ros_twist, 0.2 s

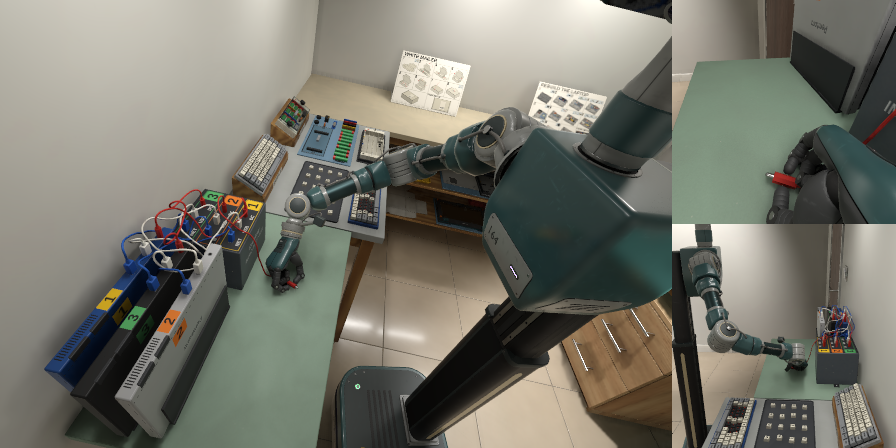R 423 -170 -4, -36 40 -84, 71 70 3, 6, tips 18 32 105, 18 64 107, 6 43 73, -10 39 64, -21 40 57. Base. Camera 440 328 716, -14 -72 -68, -99 4 16

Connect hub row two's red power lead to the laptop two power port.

twist: {linear: {x: 0.004, y: -0.003, z: 0.004}, angular: {x: 0.00, y: 0.00, z: 0.00}}
gripper: {position: 0.011}
thumb: {thumb_x: -0.001, thumb_y: -0.012, thumb_z: 0.004}
index: {index_x: 0.000, index_y: 0.000, index_z: 0.000}
middle: {middle_x: 0.000, middle_y: 0.000, middle_z: 0.000}
ring: {ring_x: 0.000, ring_y: 0.006, ring_z: 0.016}
little: {little_x: -0.001, little_y: 0.000, little_z: 0.005}
cmd_vel: {linear: {x: 0.000, y: 0.000}, angular: {z: 0.00}}
